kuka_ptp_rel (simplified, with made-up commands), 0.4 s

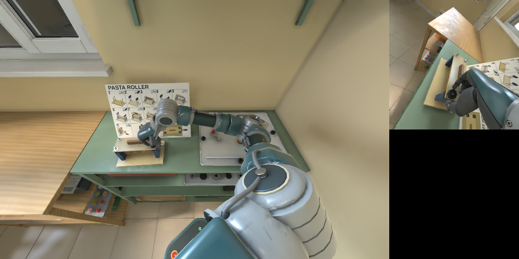R joints 40 50 -44 120 58 -73 10, 483 -108 123, -2 -3 -100, 73 68 -3, 20, tips 16 22 124, 15 71 125, 7 44 74, -10 40 66, -21 39 60. Torso joints 722. Base. Head -39 50. Camera 112 -53 619, 50 -40 -77, -63 -78 0

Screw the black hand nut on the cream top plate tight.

PTP_REL {A1 7.80, A2 -4.53, A3 -2.77, A4 -16.62, A5 29.06, A6 -9.34, A7 -52.32}
